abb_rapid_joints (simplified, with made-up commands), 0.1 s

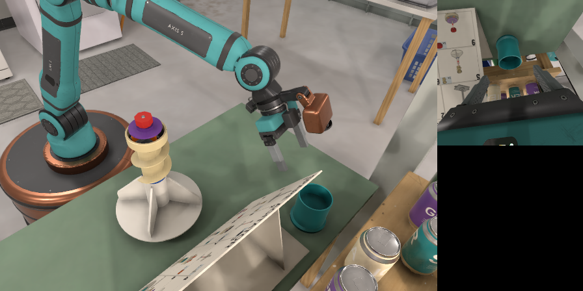R joints -6 19 87 -10 40 17, 960 71 190, 56 -6 -83, 9 100 0, 94. Base. Camera 1092 -475 724, -39 61 -69, 84 55 2
MoveAbsJ [-6.1,18.9,87.2,-10.3,40.4,17.4], v10, fine, tool0;
g_MoveTo 94.1;
Set_base [0.0,0.0,0.0];

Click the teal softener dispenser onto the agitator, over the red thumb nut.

MoveAbsJ [-6.1,22.3,87.3,-13.5,34.3,21.2], v300, fine, tool0;
Set_base [0.0,0.1,0.0];
